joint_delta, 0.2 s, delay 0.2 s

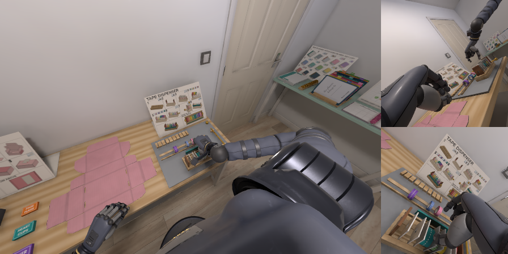R joints 3 67 -49 127 -13 -60 86, 411 -297 138, 23 -6 -97, 96 -12 24, 36, tips 15 12 124, 15 82 125, 7 44 74, -10 40 66, -21 39 59. L joints -16 50 -33 103 -13 37 39, 340 131 132, 38 -69 -62, -30 54 -79, 5, tips 15 -37 125, 21 -57 125, 4 -57 126, -13 -58 122, -28 -59 109. Torso joints 850. Base. Head -34 49. Camera 114 -44 759, 55 -37 -75, -57 -83 0

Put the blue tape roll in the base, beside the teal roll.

R616420490356592581409501t500500500i500500500m500500500r500500500l500500500 L499501501502500499500499t500500500i500500500m500501499r500499500l500500500 B500500500 E500500
